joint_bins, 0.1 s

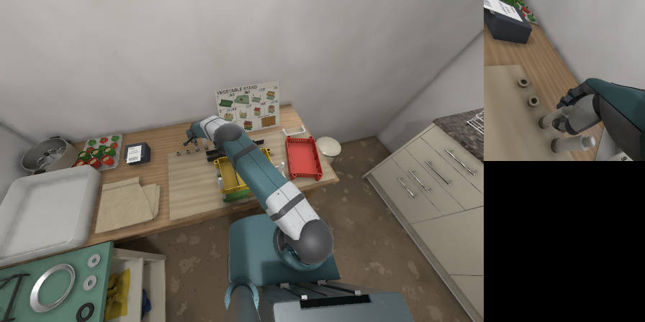R joints -33 74 57 12 0, 673 419 88, 0 0 -100, 83 55 0, 18, tips 15 29 124, 24 62 126, 6 62 126. Torso joints 778. Base. Head -4 58. Camera 9 169 895, 53 -3 -84, -6 -100 0

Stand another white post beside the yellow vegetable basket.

128 128 128 128 128 5 128 124 128 128 130 128 128 127 128 128 128 128 128 128 128
